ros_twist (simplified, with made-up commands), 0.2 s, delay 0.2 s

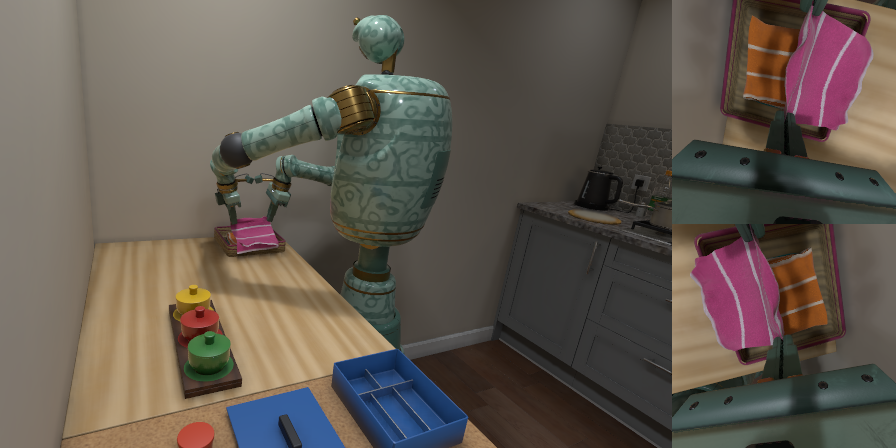R 429 -27 111, 26 6 -96, 78 -60 17, 2. L 508 84 109, 0 -28 -96, -80 57 -17, 3. Base. Camera -367 1201 537, 38 -88 -28, -90 -42 10

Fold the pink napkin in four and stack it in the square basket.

right_twist: {linear: {x: 0.051, y: -0.040, z: -0.038}, angular: {x: -0.11, y: -0.10, z: 0.01}}
right_gripper: {position: 0.002}
left_twist: {linear: {x: 0.051, y: -0.043, z: -0.043}, angular: {x: -0.11, y: -0.15, z: 0.05}}
left_gripper: {position: 0.005}
cmd_vel: {linear: {x: 0.000, y: 0.000}, angular: {z: 0.00}}
